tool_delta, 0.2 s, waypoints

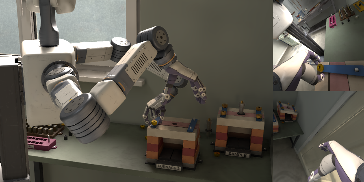R 143 406 1203, 0 100 0, 96 0 27, 96, tips 15 -12 123, 21 106 124, 4 106 125, -13 107 122, -28 104 102. L 86 690 1741, 0 100 0, 97 0 25, 39, tips 14 -20 124, 24 -75 126, 6 -74 126, -10 -41 61, -22 -40 55. Base. Camera 896, 0 30 95, 100 0 0

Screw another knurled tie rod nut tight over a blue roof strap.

R500500500500500500500t500500500 L501500500500500443501t500501500i500501500m500500500r500502503l500500503 B500500500
